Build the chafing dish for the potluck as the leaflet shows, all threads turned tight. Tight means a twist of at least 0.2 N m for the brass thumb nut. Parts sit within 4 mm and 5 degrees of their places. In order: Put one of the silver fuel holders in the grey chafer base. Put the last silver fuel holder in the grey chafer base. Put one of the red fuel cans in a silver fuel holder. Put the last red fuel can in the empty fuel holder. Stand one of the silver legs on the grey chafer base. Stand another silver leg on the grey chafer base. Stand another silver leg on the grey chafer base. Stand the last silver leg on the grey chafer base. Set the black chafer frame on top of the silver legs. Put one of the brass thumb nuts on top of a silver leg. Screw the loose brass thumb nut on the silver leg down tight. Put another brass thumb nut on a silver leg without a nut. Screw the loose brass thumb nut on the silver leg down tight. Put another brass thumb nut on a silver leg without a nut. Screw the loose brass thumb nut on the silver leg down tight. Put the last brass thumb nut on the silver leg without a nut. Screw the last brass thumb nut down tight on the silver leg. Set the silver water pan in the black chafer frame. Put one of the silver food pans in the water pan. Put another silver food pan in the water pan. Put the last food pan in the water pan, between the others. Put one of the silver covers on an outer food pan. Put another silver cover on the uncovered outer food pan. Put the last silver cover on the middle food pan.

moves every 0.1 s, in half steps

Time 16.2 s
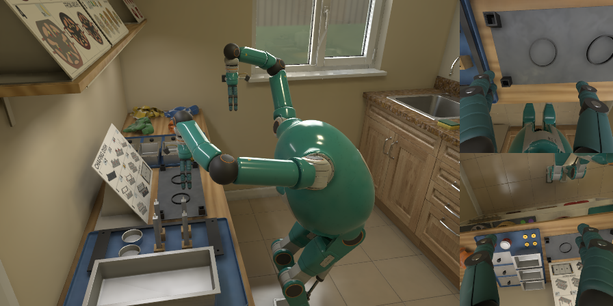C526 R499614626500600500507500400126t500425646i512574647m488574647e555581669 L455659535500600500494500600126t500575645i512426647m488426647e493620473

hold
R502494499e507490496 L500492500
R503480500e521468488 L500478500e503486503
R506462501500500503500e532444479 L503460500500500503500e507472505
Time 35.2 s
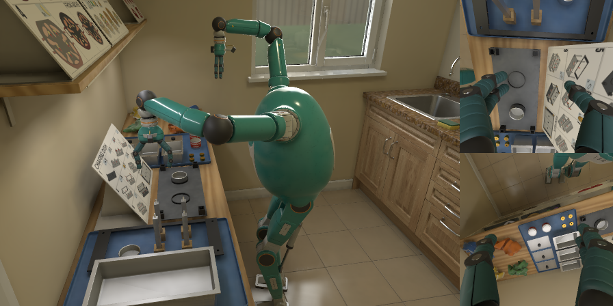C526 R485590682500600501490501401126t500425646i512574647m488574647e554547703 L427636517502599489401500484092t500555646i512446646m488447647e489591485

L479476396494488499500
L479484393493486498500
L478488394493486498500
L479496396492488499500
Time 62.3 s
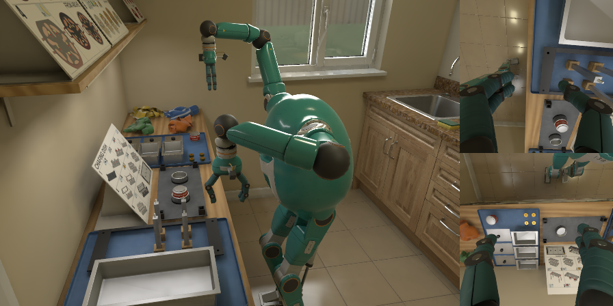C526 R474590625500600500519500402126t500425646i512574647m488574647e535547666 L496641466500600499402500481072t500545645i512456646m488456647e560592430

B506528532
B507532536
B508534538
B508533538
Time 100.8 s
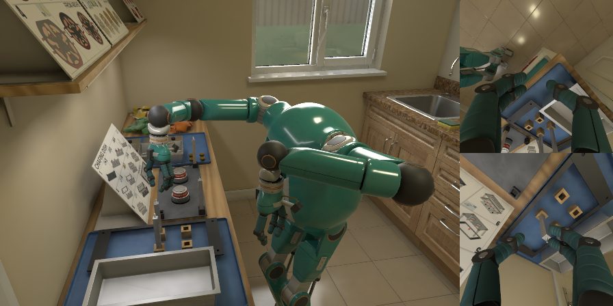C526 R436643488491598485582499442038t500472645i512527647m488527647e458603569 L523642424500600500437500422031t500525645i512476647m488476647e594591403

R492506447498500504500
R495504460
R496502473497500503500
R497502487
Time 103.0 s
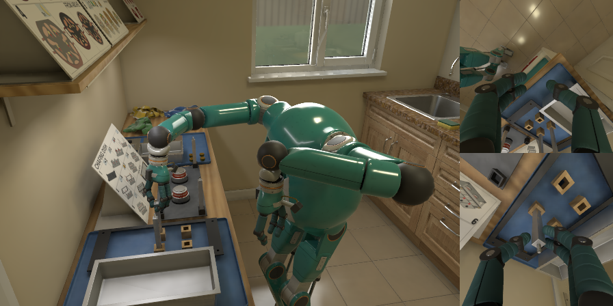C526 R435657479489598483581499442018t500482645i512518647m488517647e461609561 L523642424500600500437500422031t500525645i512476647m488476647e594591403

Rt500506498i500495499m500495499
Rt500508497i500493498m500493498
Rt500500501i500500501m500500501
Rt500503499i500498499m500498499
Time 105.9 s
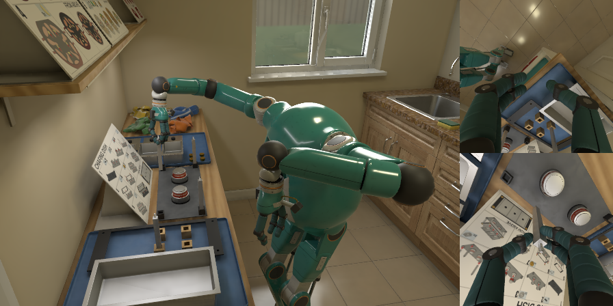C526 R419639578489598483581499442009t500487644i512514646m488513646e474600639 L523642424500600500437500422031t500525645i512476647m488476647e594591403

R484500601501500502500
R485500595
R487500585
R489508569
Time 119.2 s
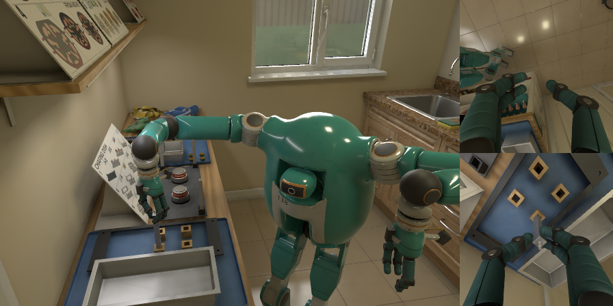C526 R438652459500600500582500442009t500487644i512513646m488513646e439607533 L590642388500600500485500401031t500525645i512476647m488476647e663591405

R498430517i500493498
R495430541
R489442566
R487460585
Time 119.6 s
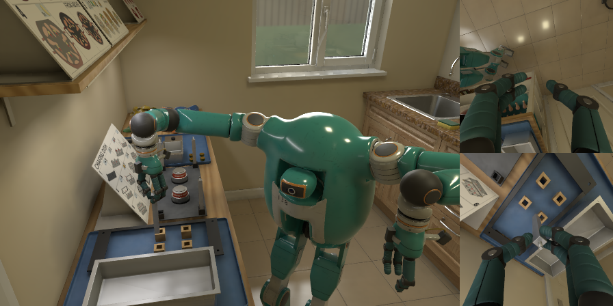C526 R437637467499600500582500443009t500486644i512513646m488513646e440600539 L590642388500600500485500401031t500525645i512476647m488476647e663591405

R485478598
R483490599
R485500595
R485510592
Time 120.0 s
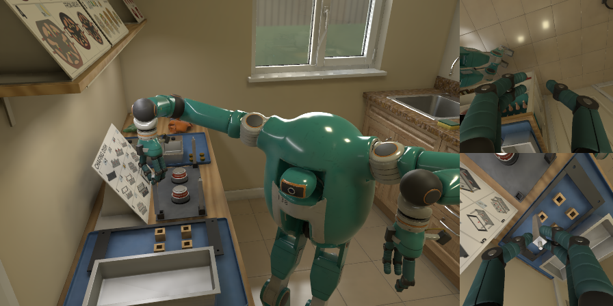C526 R433635489500600500582500442009t500486644i512513646m488512646e444594560 L590642388500600500485500401031t500525645i512476647m488476647e663591405

R487516585500502500500
R487520575
R490526560
R495532541
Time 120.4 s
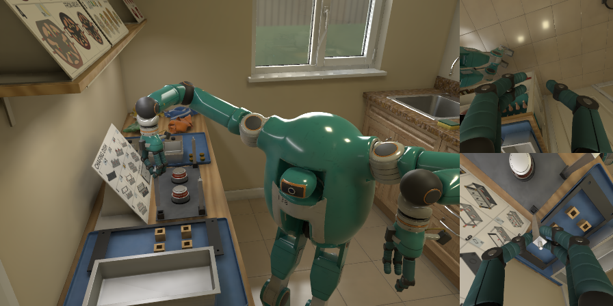C526 R431639505500600500581500442009t500486644i512513646m488512646e454586576 L590642388500600500485500401031t500525645i512476647m488476647e663591405

R496534524
R498530510
R498520504
hold
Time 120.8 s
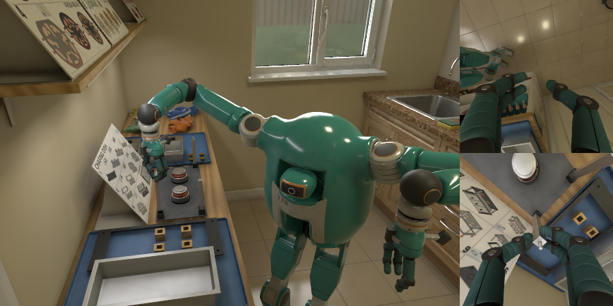C526 R430646508500600500581500442009t500486644i512513646m488512646e456585579 L590642388500600500485500401031t500525645i512476647m488476647e663591405

hold
hold
R502502499i500492497
R500506497499500498500
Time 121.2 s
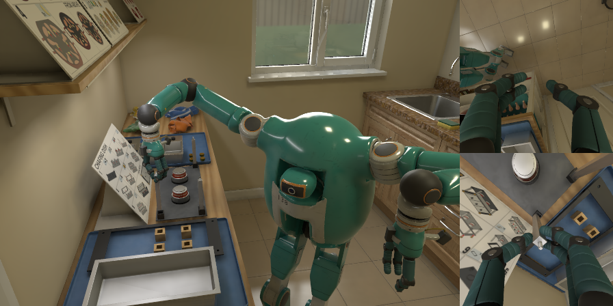C526 R430646508500600500581500442009t500486644i512513646m488512646e456585579 L590642388500600500485500401031t500525645i512476647m488476647e663591405

R500510497497500497500
R502510496
R502508496499500498500
R500508497
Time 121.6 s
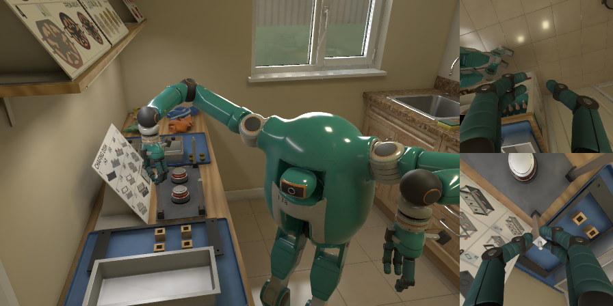C526 R430648508501600499581498442009t500486644i512513646m488512646e455585578 L590642388500600500485500401031t500525645i512476647m488476647e663591405

R500508500
R500508500
R500506500
R500508500
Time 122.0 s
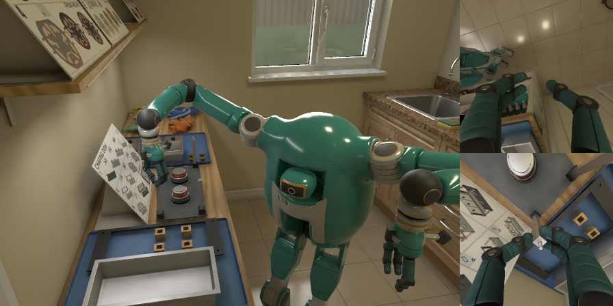C526 R430650507502600499581498442009t500486644i512513646m488512646e455585578 L590642388500600500485500401031t500525645i512476647m488476647e663591405

R498508501
R497508503499500498500
R497508503497500497500
R497510503496500498500
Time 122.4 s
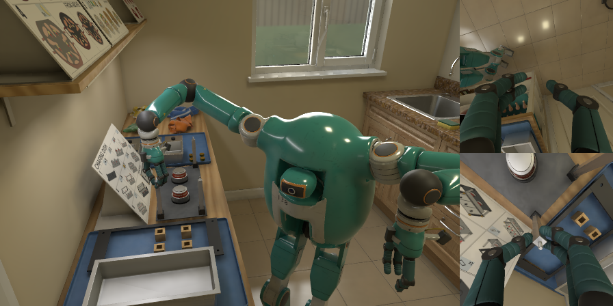C526 R430652508503600498581496442009t500486644i512513646m488512646e455585578 L590642388500600500485500401031t500525645i512476647m488476647e663591405

R498510504496500498500
R498510504
R498510501
R500508500
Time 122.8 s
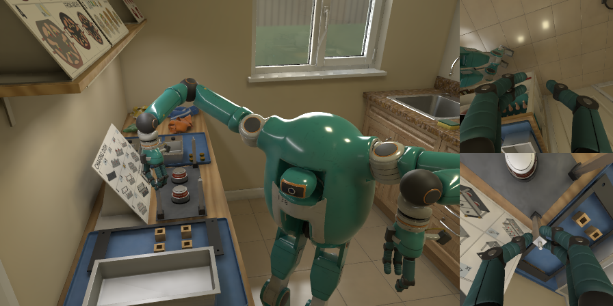C526 R429654508504600496581495442009t500486644i512513646m488512646e456585579 L590642388500600500485500401031t500525645i512476647m488476647e663591405

R500506500
R500504500
R500504500
R500504500
R500504500
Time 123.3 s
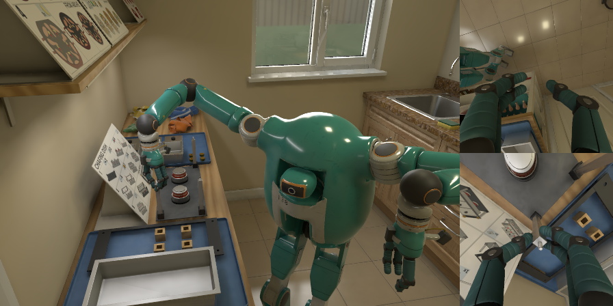C526 R429655508503600496581495442009t500486644i512513646m488512646e456585579 L590642388500600500485500401031t500525645i512476647m488476647e663591405

hold
R500500500
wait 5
Rt500505498i500495498m500496498 L485500513500506500500t500507500i500493500m500493500
Rt500501500i500499500m500499500 L466500528500510500500t500512500i500489500m500489500
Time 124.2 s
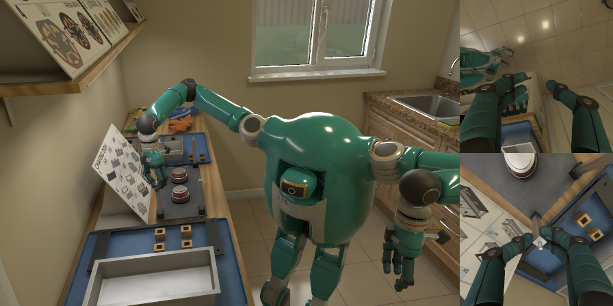C526 R430655508504600496581495442009t500486644i512513646m488512646e456585579 L589642389500600500483500401033t500526645i512475647m488475647e662592404

R498500501t500499500i500501500m500501500 L448500540500516500500
R498496501t500497500i500503500m500503500 L438500551500520500500
R500482500t500496500i500504500m500504500 L427500560500524500500t500502500i500497500
R500464500t500493500i500507500m500508500 L421500565501526502500
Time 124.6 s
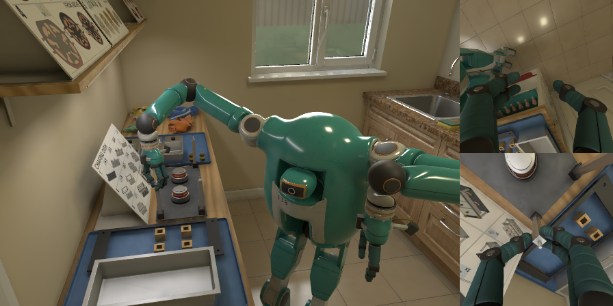C526 R429654508504600496581495442015t500483645i512515646m488515646e456585579 L576642399500600500469500405053t500536645i512466647m488466647e650595396

R500442500t500485500i500515500m500515500 L420504566501526502500
R495428494500496500500t500483500i500518500m500518500 L420506566501526502500e399510469
R476434471502486499500 L420508566500528500500e394506475
R452452444503474500500t500492500 L418510564500528500500
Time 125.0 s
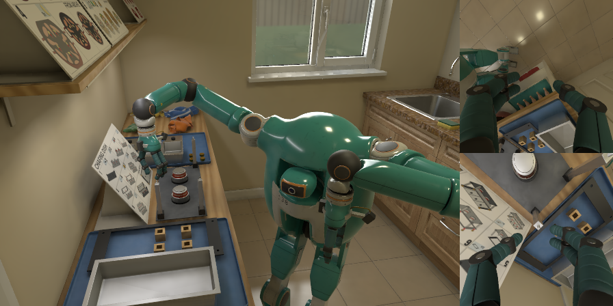C526 R427640506504600496584495446047t500467645i512532646m488531646e454586577 L559643414500600500450500413054t500536645i512465647m488465647e628598389

R436480425501464502500 L417514566501526502500
R431504419501462502500 L418514564501526502500
R434530420503462503500 L422516566501526502500
R438550424501464504500 L422518566501526502500
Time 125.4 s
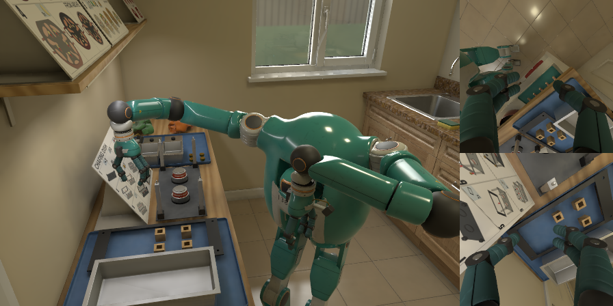C526 R413639489504600499595496470054t500464645i512535646m488535646e442600556 L541646428501600500434500425054t500536645i512465647m488465647e603600388

R440562430501466504500 L421522565501526502500
R443570433501468504500 L421524565501526502500
R445576436501470504500 L422526566501526502500
R448576439499472506500 L422528566500526503500
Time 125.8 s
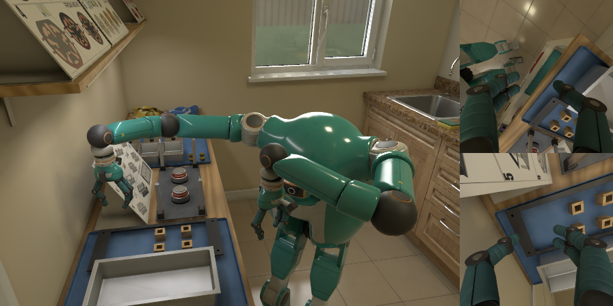C526 R401654475503600500600497494054t500464645i512535646m488535646e439609537 L524652442501600500420501439054t500536645i512465647m488465647e581604394

R454572447499474506500 L424532562498526501500
R460566455498478504500 L425534564500524500500
R467558463500482503500 L425536564501524502500
R472548469501484504500 L426538561501524502500
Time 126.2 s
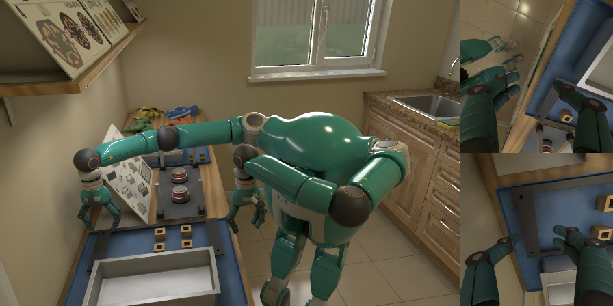C526 R393668465502600500599498510054t500464645i512535646m488535646e441615521 L507659456501600500410501456054t500536645i512465647m488465647e562607406

R480536475500488503500 L430538560500524503500
R485526484500492503500 L432540559500524503500
R491514492 L438536554501522502500
L446532547501518502500
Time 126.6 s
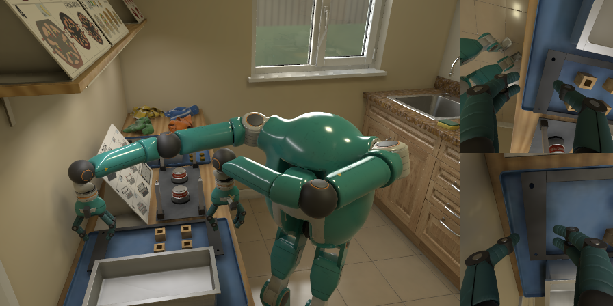C526 R389673461501600500599499517054t500464645i512535646m488535646e443616513 L492667468501600500404501472054t500536645i512465647m488465647e549611420

L454526538500514503500
R500500500 L461522532500512503500
L471516524501510502500
L480512516500508500500
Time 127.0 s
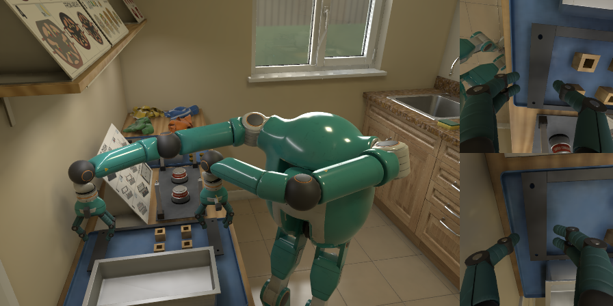C526 R389673461500600501599500517054t500464645i512535646m488535646e443616513 L483672476500600500402500482054t500536645i512465647m488465647e543613430

L489506509
L497502503
hold
hold
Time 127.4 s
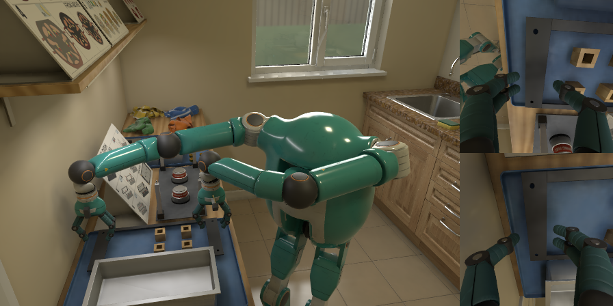C526 R389673461500600501599500517054t500464645i512535646m488535646e443616513 L482673477500600500401500483054t500536645i512465647m488465647e542613432

R501518502 L501516502500502500500
R501536504 L503534500
R501544504 L502544499
R500542503 L500540497
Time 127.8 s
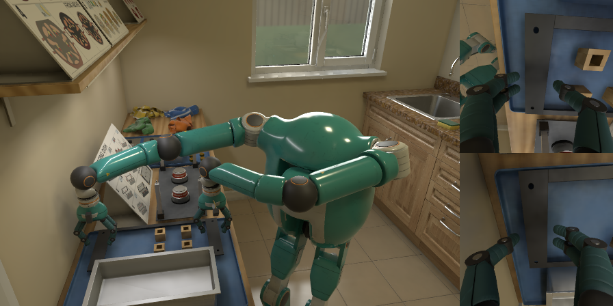C526 R389679462500600501599499517054t500464645i512535646m488535646e443619514 L482679476500600500401500484054t500536645i512465647m488465647e543617432

R500536500 L500534500
R500526500 L500524500
R500512500 L500512500
hold
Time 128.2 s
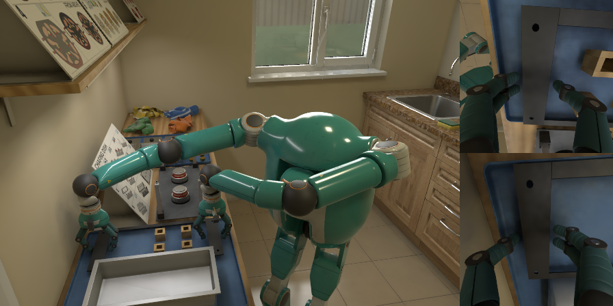C526 R389685462500600501599499517054t500464645i512535646m488535646e443622513 L482684476500600500401500484054t500536645i512465647m488465647e543620432

R500500500
hold
hold
Re498490504
Re495480504
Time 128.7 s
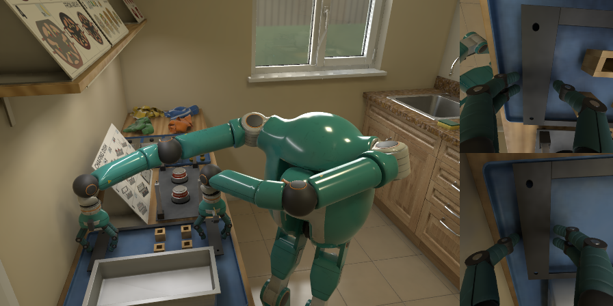C526 R390685462500600501599499517054t500464645i512535646m488535646e443621513 L482685476500600500401500484054t500536645i512465647m488465647e543620432

Re497478503 L500500500
Re500480500
Re500480497
Re500480497
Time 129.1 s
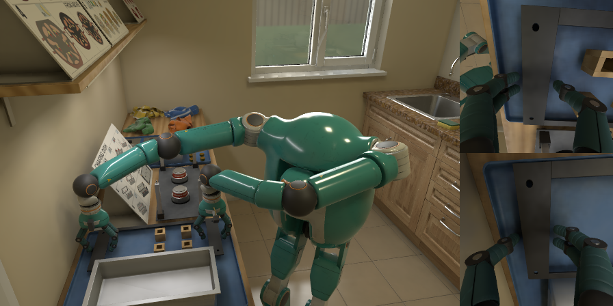C526 R389685462500600501599500517054t500464645i512535646m488535646e443617513 L482684476500600500401500484054t500536645i512465647m488465647e543620432

Re500480497
Re502480496
Re502480493
Re504482492
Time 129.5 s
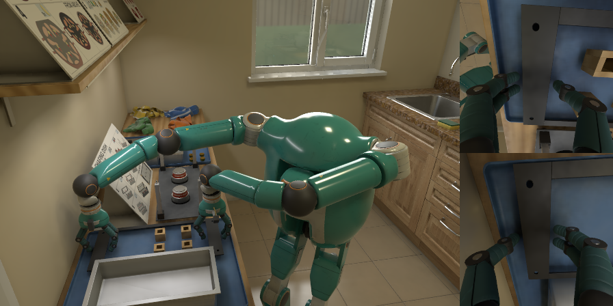C526 R389685462500600501599500517054t500464645i512535646m488535646e443613512 L482685476500600500401500484054t500536645i512465647m488465647e543620432

R502500499e504482492
Re504482492
Re505484491
hold
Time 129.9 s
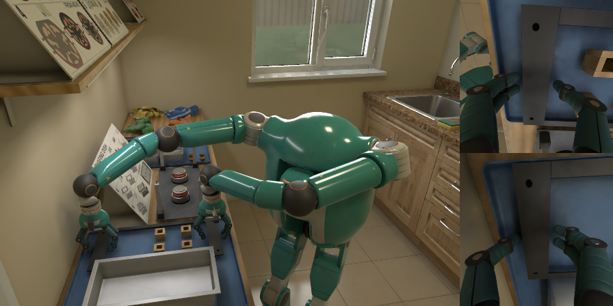C526 R390685462500600501599499517054t500464645i512535646m488535646e444609510 L482685476500600500401500484054t500536645i512465647m488465647e543620432

hold
hold
hold
Rt500502500i500498500m500498500 Lt500498500i500503500m500502500
Rt500510500i500489500m500489500 Lt500489500i500511500m500511500
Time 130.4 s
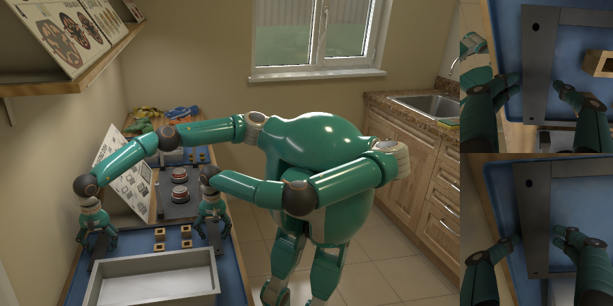C526 R390685462500600501599499517054t500464645i512535646m488535646e444609510 L482685476500600500401500484053t500536645i512466647m488466647e543620432

Rt500511500i500488500m500488500 Lt500488500i500512500m500512500
Rt500511500i500489500m500489500 Lt500498500i500501500m500501500
Rt500501500i500500499m500500499 Lt500498499i500503499m500502499
Rt500506498i500497498m500497498 Lt500493498i500506498m500506498
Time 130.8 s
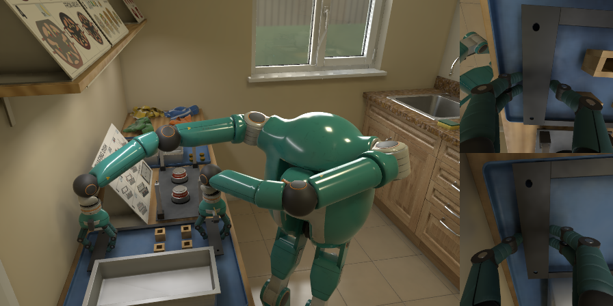C526 R390685462500600501599499517040t500470646i512528647m488527647e444609510 L482685476500600500401500484041t500529645i512471647m488471647e543620432

R499500498t500511497i500494498m500494498 Lt500489497i500509498m500509498
R500486500 L500486500i500509498
R500468500t500512497i500491498m500491498 L500468500t500489497i500511498m500510498
R500448500i500490498m500490498 L500448500
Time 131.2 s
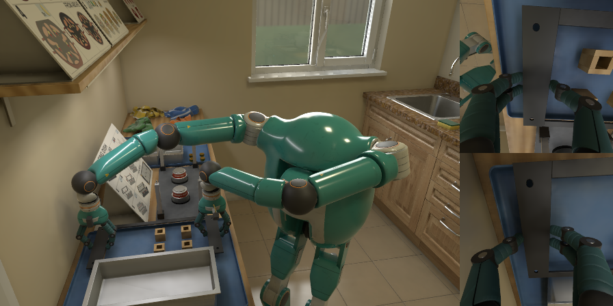C526 R389681462500600501599499517038t500472645i512527646m488527646e444607510 L482680476500600500401500484038t500528645i512473647m488473646e543618432

R502436499 L500436500
R503432500 L500432500
R501432502 L500432500
R503434500 L500432497
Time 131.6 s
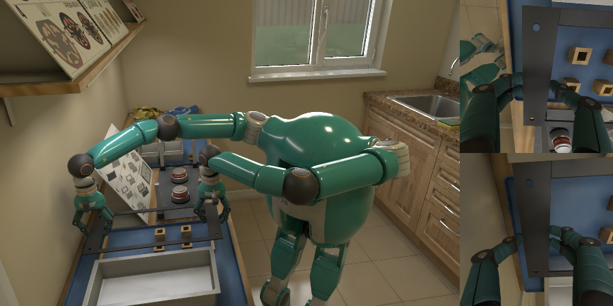C526 R389667462500600501599500517038t500472645i512527646m488527646e444600512 L482666477500600499401500484038t500528645i512473647m488473646e542610431

R503434500500502500500 L503434495500502500500
R507434499 L506434492500504500500
R510434500500504500500 L510434487500504500500
R514436499500506500500 L515436480500506500500
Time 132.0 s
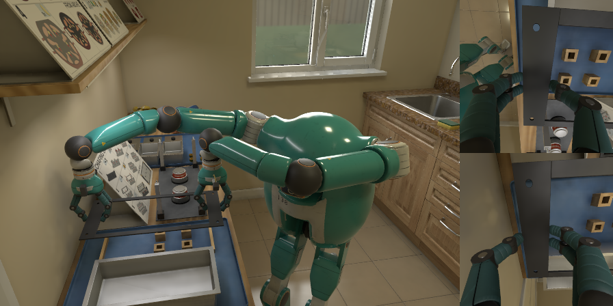C526 R391653462500600500599500514038t500471645i512527646m488526646e445593513 L484652474500600500401500487038t500528645i512473647m488473646e544602430

R518438500500508500500 L520438474501508502500
R526442500500510500500e507458518 L526444463500510500500
R533448499499514498500e508458522 L534448454500514500500
R541458500500516497500 L541458446500518500500e543468449
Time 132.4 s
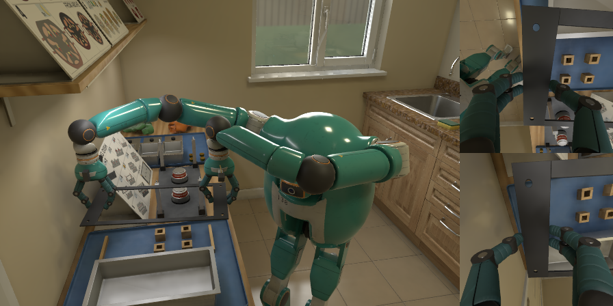C526 R396641462500600500600500505038t500471645i512526646m488526646e446584517 L491640466500600500400500496038t500528645i512473647m488473646e549596423

R547466500502518499500 L546468436500520500500e550472444
R552480501502520499500 L549480431500520500500
R556486498500522500500 L550488428500520500500e557492440
R557494500500522500500 L547496428500522500500e562484446
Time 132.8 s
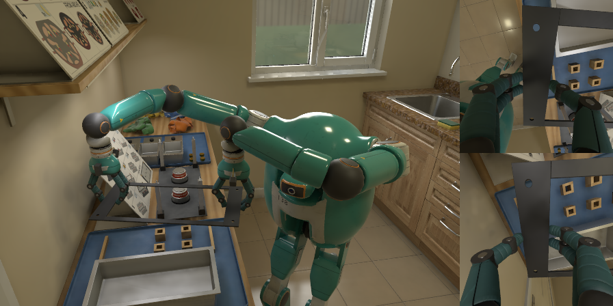C526 R408637462500600501599500490038t500471645i512526646m488526646e447578525 L501637451500600500401500511038t500528645i512473647m488473646e561592410

R558496499499522498500 L547498428500522500500e563490451
R560494497499522498500 L547498428500522500500e561500455
R561500499502520499500 L544502428499522498500
R561500499500520497500 L541500427500522500500
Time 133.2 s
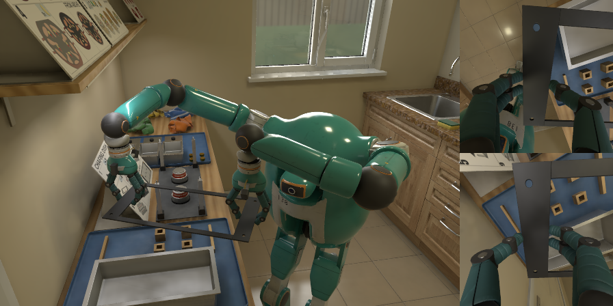C526 R421637462500600500597500474038t500471645i512526646m488526646e448574531 L511636436500600500404500527038t500528645i512473647m488473646e574592400

R563498498499522498500 L541500430500522500500
R564498496499522498500 L541502430500522500500
R567498497500522497500 L539500431500522500500
R567498497502522499500 L539500431499522498500
